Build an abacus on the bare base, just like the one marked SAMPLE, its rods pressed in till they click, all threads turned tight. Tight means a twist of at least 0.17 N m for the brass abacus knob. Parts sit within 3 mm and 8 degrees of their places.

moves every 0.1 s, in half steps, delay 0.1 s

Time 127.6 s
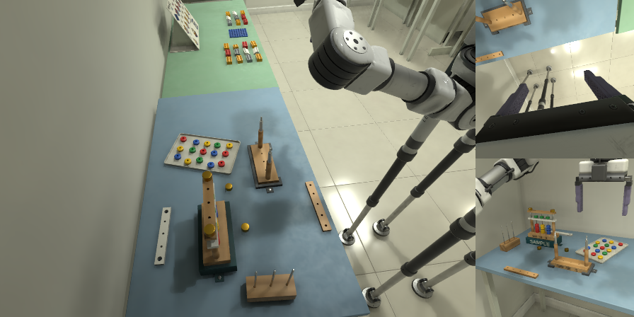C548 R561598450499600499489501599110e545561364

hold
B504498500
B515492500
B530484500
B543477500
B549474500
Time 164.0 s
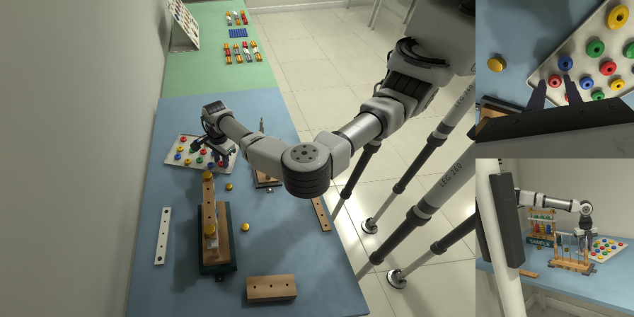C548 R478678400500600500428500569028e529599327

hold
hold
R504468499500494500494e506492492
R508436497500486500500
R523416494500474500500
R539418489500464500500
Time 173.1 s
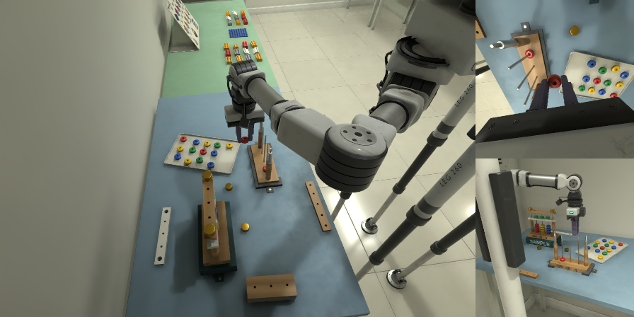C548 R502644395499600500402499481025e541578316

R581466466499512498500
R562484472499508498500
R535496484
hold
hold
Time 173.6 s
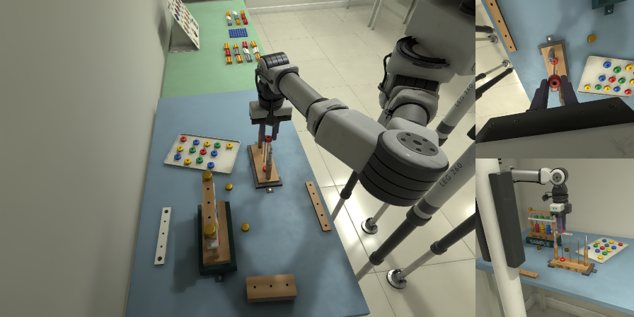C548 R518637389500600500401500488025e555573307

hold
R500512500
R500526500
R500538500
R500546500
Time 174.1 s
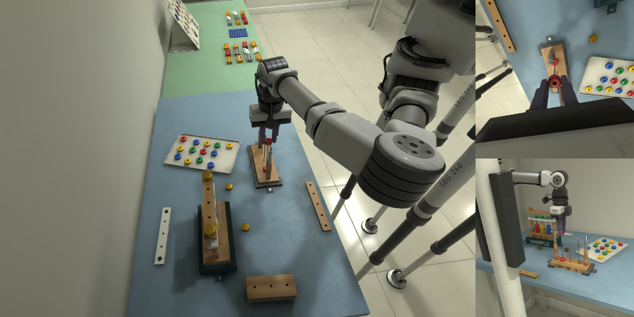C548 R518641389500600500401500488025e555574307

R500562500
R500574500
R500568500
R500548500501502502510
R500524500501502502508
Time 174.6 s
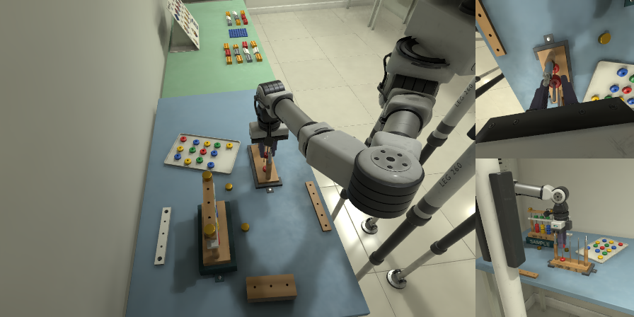C548 R518657389500600499401500488025e552582307

R500510500
hold
hold
hold
hold
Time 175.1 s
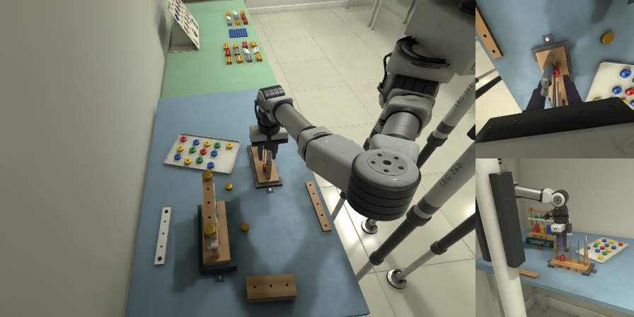C548 R518659389500600500401500489033e552583307

hold
R500468500
R500434500e510472499
R500408500e513462500
R494406502500498500503
R467432515499494498500
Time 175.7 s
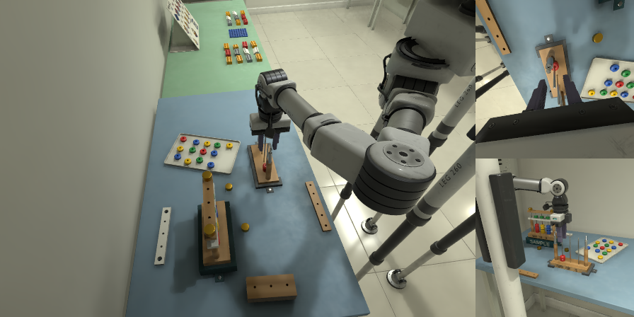C548 R518645389499600500401499489033e554579306

R439468531499490498500
R415504542500488500500
R405528545500486500500
R404538546500484500500
R404540546500484500500
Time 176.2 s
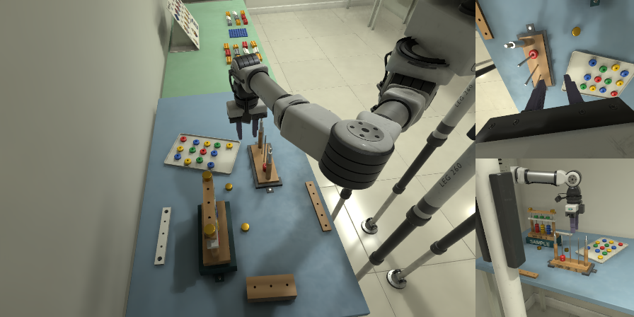C548 R499642397501600499402500479036e542575316

R404540546501484502500
R402542546501484502500
R404544546501484502500
R405550545501484502500
R411560543501484502500
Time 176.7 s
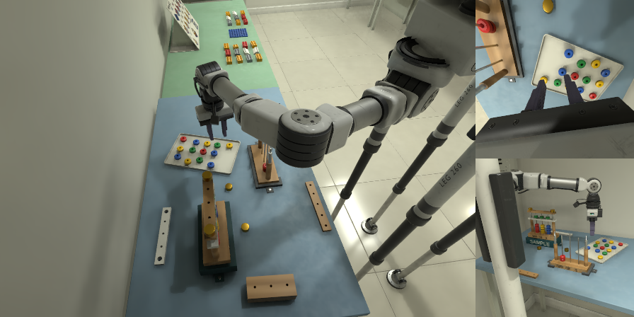C548 R475653409501600500406501465036e526582333

R422570537501484502500
R447572524501488502500
R470564512501492502500
R489540504
R496514501501498502500
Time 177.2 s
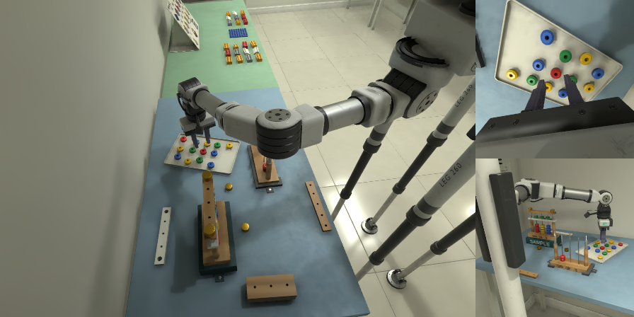C548 R460669416501600500411501455036e517592348

hold
hold
R497520499
R497540499
R500546500
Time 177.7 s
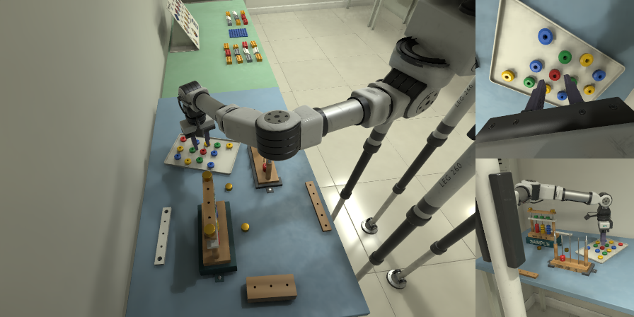C548 R460672416500600500411500455036e517594348

R500534500
R500518500
hold
hold
R500500500500500500485
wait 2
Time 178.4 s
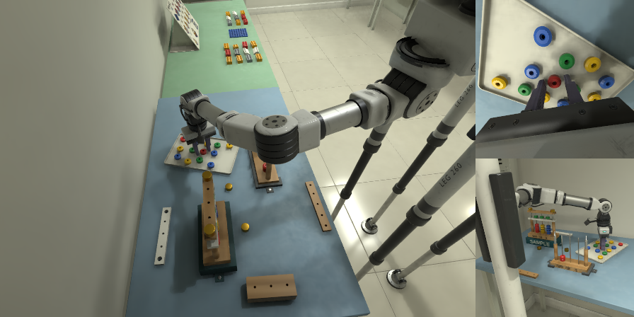C548 R460678416500600500411500455036e517598349

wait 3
R500502500500500500494
hold
hold
R502470499500502500500
R508440497500504500500
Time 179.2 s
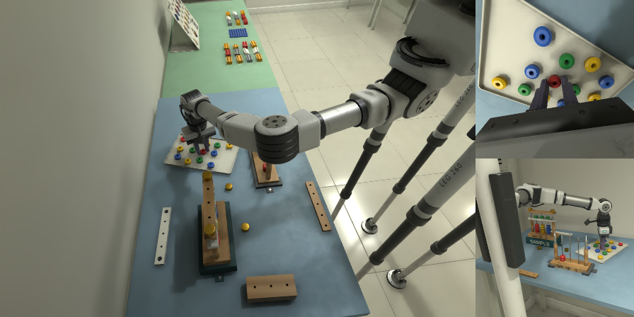C548 R460678416500600500411500455025e517598349

R525418487500508500500
R547416478500512500500
R567424469500514500500e532462438
R580436462499514498500e539468434
R587448458499514498500e546464431
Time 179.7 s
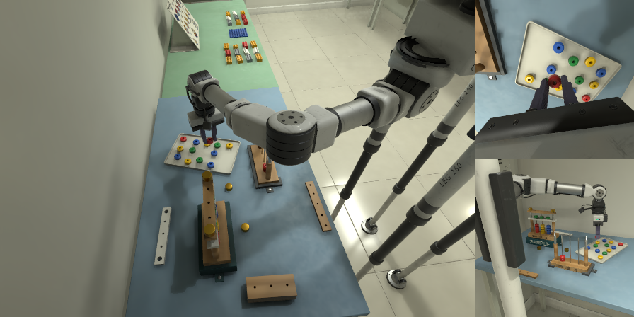C548 R471658411499600500407499463025e521587339

R589454457499516498500e550464435
R591456456499516498500
R591456456499516498500
R591456456499516498500
R591456458499514498500
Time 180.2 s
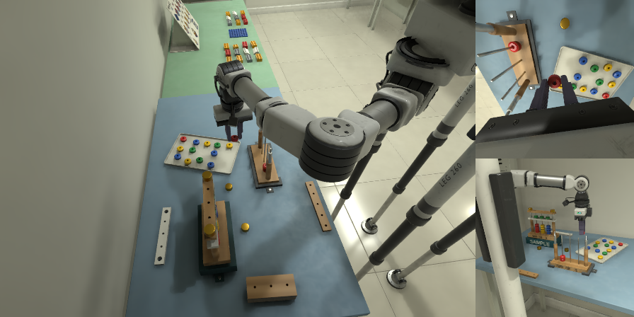C548 R494646400499600500403499476025e535578322

R593458458499514498500
R590462459499514498500
R576476463499512498500
R558492472499508498500
R531500485
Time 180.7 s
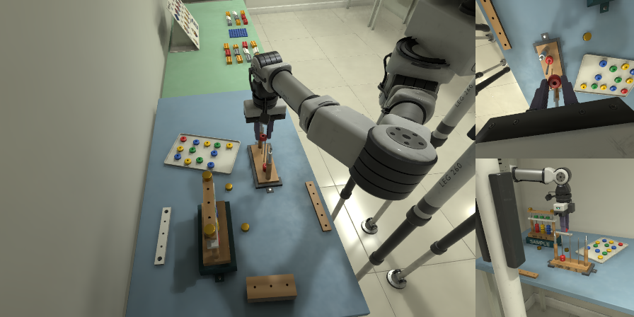C548 R515637390500600500401500488025e552572309

hold
R502500499
R500500500
R500502500
R500512500
R500526500
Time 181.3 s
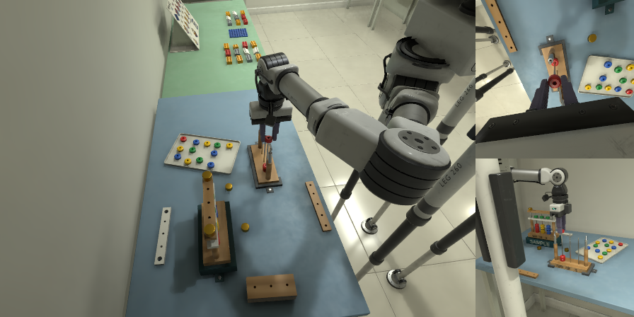C548 R518638389500600500401500489025e555572307

R500538500
R500546500
R500562500
R500574500
R500566500
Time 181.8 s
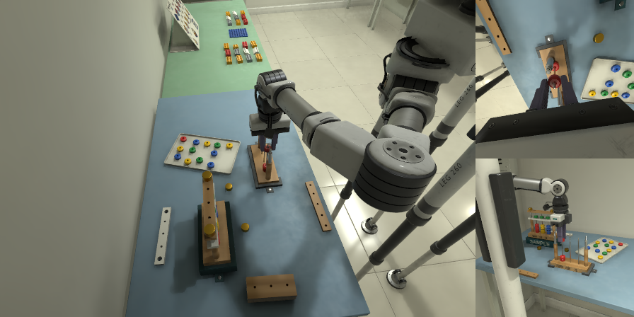C548 R518650389501600500401501489025e553577307

R500548500501500502510
R500526500501500502508
hold
hold
R500500500
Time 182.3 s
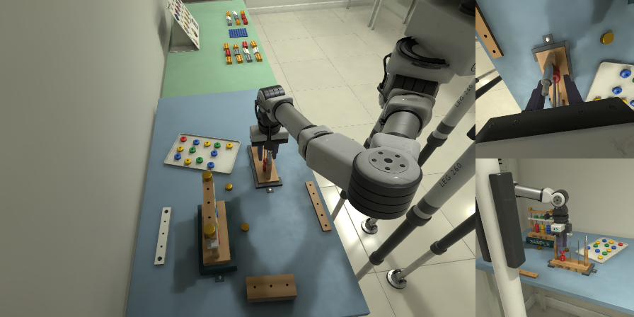C548 R518659389500600500401500489035e552583307

hold
hold
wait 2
R500468500e506490498
R500434500e511474496
R500410500
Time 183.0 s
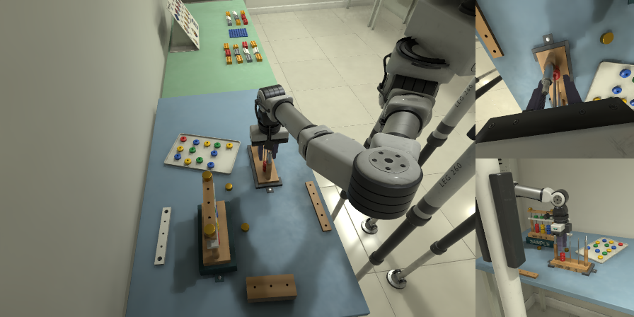C548 R518657389500600500401500489033e552582307

R495406504499498498500
R470432519499494498500
R440466535500488500500
R419502547500484500500
R410524552500482500500
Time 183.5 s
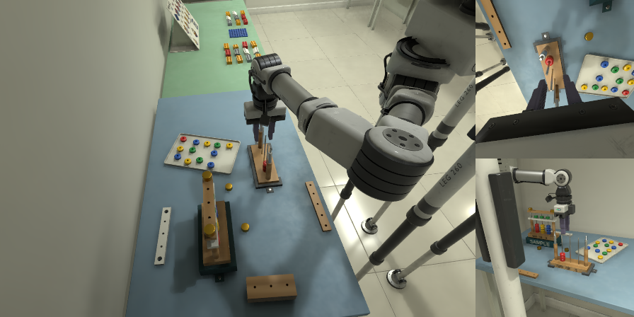C548 R512638392500600500401500484033e550573310

R406536553500480500500
R406538553500478500500
R406538553501478502500
R407538555503478501500
R407538555501478502500
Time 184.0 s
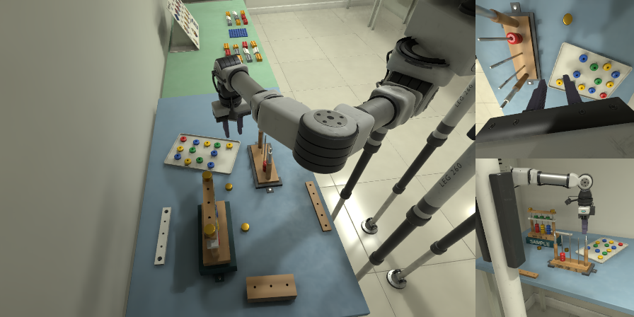C548 R488646406501600500406501467033e531577327

R406538553501478502500
R406538553501478502500
R406538553501478502500
R406540553501480502500
R404540554501480502500
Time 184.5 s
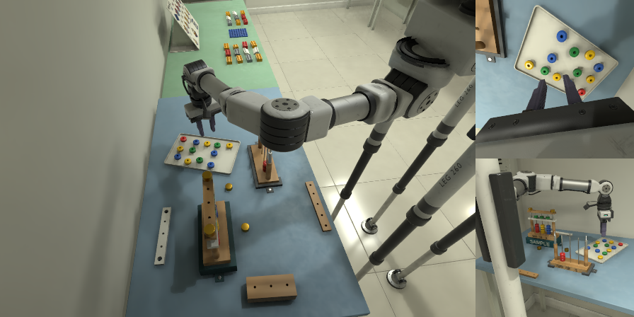C548 R464656419501600500414501449033e517585348

R404540554501480502500
R410542552501482502500
R428544542499484503500
R448542528499488503500
R471526514
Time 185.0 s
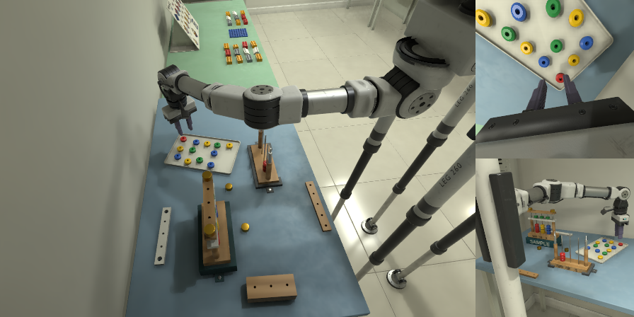C548 R442666432502600500423501436033e510595375

hold
R497502499501500502500
hold
hold
hold
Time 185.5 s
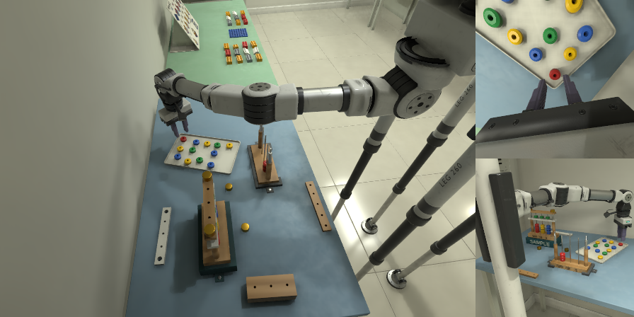C548 R438670434500600500425501434033e510597381

R502520499
R503538497
R503544497
R501532497
R500518500
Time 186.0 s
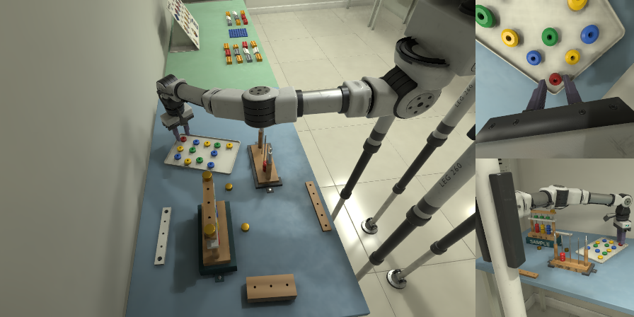C548 R439676433500600500425501434033e510600381

hold
hold
R500500500500500500488
hold
hold
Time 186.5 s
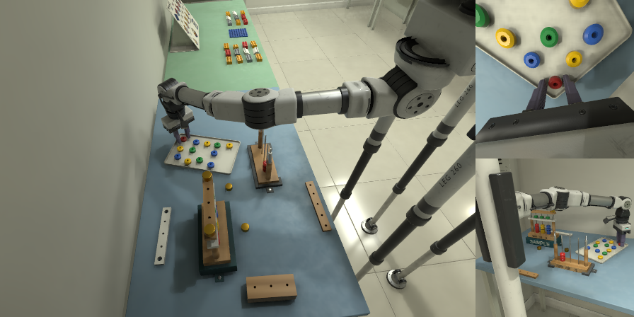C548 R439678433500600500425501434033e510601382

hold
hold
hold
R505472496500502500494
R512444492500504500500
R537428477500510500500
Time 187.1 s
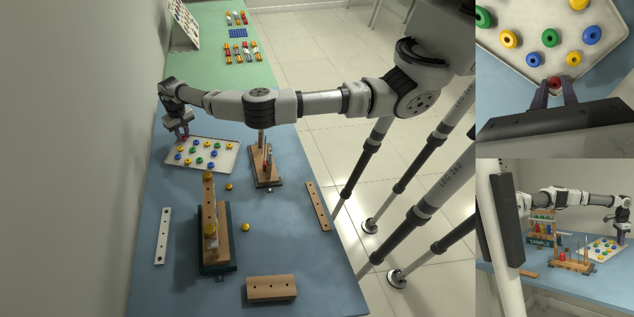C548 R439675433500600500424500434025e510601381

R564436464500514500500
R581446451500516500500
R588456449499518498500
R590462448499520498500
R590462448499520498500
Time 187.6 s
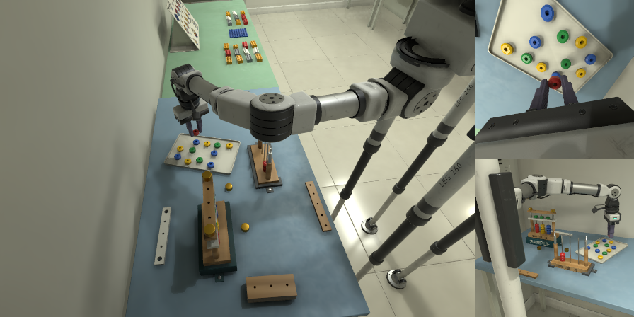C548 R457660423499600500416499445025e514589357

R592462448499520498500e539476415
R592462448501522497500e544480417
R590464448501522497500
R590464448499520498500
R592462448499520498500
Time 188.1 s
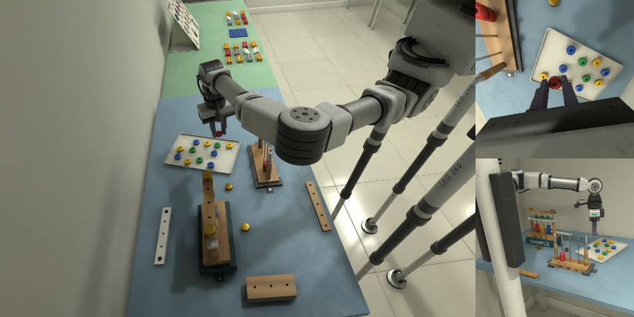C548 R480650409499600501408500462025e525581334

R590462448499520498500
R590462448499520498500
R590462448499520498500
R590464448499520498500
R588468449499518498500
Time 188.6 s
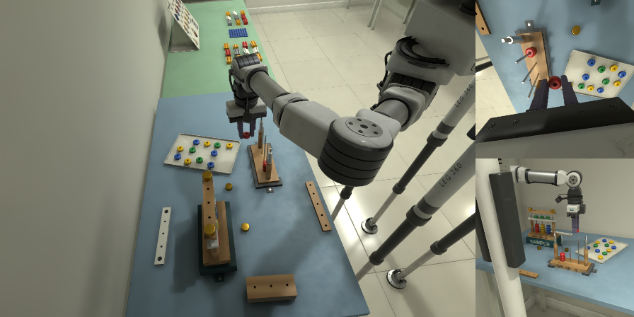C548 R504640396499600500402499479025e541574317

R574482456499514498500
R557496468499510498500
R530502483500506500500
hold
hold
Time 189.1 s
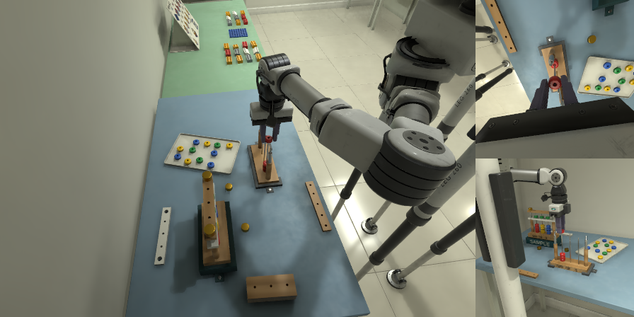C548 R518637388499600500401499488025e556572306

hold
hold
R500516500
R500538500
R500564500
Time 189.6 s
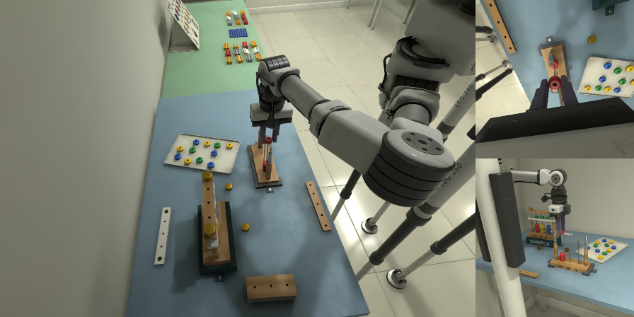C548 R518640388499600500401499488025e556573306

R500580500
R500582500
R500570500500500500510
R500542500500500500508
hold
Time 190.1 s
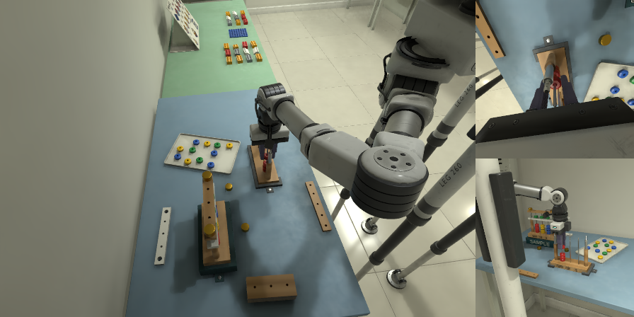C548 R518658388500600500401500488025e553581306

R500502500
hold
R500500500
hold
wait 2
R500472500
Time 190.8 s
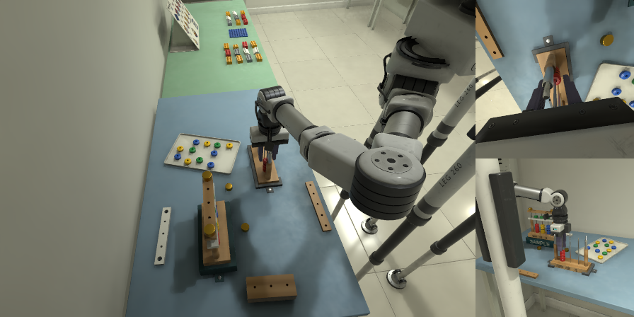C548 R518659388500600500401500488033e553582306

R500440500
R500414500
R498404501500500500503e515462499
R486410503e506466504
R469430508
